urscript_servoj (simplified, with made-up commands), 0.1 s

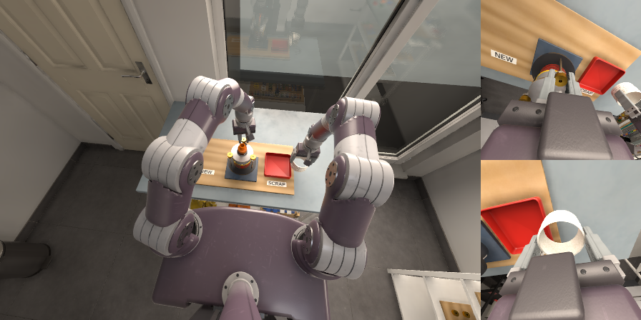R joints 7 47 30 79 0 24 -7, 483 -241 103, 0 0 -100, -1 -100 0, 84. L joints -17 41 26 72 0 40 29, 513 53 193, 1 -1 -100, 23 -97 1, 25. Torso joints 847. Base. Head 7 60. Camera 11 7 885, 49 6 -87, 12 -99 0
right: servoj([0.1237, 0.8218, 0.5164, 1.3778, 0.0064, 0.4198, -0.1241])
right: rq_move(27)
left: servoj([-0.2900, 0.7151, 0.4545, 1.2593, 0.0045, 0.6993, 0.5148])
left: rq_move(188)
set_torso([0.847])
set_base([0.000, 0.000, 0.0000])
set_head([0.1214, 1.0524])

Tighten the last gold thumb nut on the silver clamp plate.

right: servoj([0.1238, 0.8198, 0.5165, 1.3793, 0.0065, 0.4199, -0.1242])
right: rq_move(54)
left: servoj([-0.2935, 0.7096, 0.4587, 1.2649, -0.0044, 0.6923, -0.0158])
left: rq_move(255)
